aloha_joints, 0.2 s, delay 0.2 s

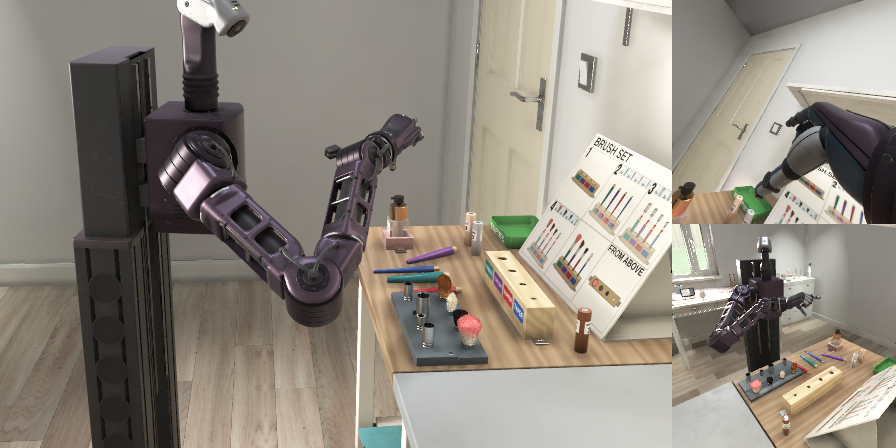R joints 53 38 -41 134 49 -36 39, 424 54 277, 29 81 -52, 39 40 83, 60, tips 13 -11 103, 13 88 104, 5 37 62, -8 33 56, -18 32 50. Torso joints 561. Base. Camera 387 -1497 637, -6 95 -32, 100 6 1
[0.927, 0.659, -0.716, 2.341, 0.863, -0.629, 0.674, 0.75, 0.013, -0.011, 0.103, 0.013, 0.088, 0.104, 0.005, 0.037, 0.062, -0.008, 0.033, 0.056, -0.018, 0.032, 0.050, 0.561, 0.000, 0.000, 0.000]

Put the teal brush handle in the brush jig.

[1.342, 0.755, -1.126, 2.333, 1.007, -0.731, 0.334, 0.75, 0.013, -0.010, 0.103, 0.014, 0.089, 0.104, 0.005, 0.037, 0.062, -0.009, 0.034, 0.055, -0.018, 0.033, 0.051, 0.562, 0.000, 0.000, 0.000]
